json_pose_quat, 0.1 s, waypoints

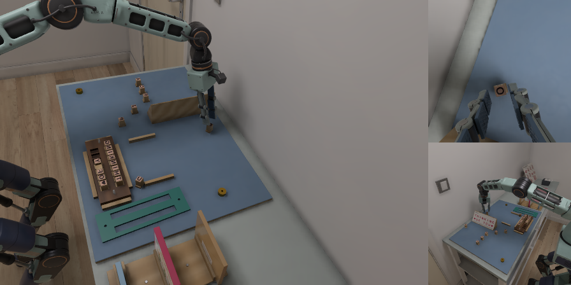R 746 -78 77, 13 -22 -97, -83 -56 1, 31. Base. Camera 351 -778 781, 37 59 -72, 90 -42 11
{"arm": {"position": [0.746, -0.078, 0.077], "rotation": [0.067, 0.876, -0.465, 0.111], "gripper": 0.031}, "base": [0.000, 0.000, 0.000]}

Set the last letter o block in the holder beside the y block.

{"arm": {"position": [0.746, -0.078, 0.078], "rotation": [0.066, 0.877, -0.463, 0.113]}}
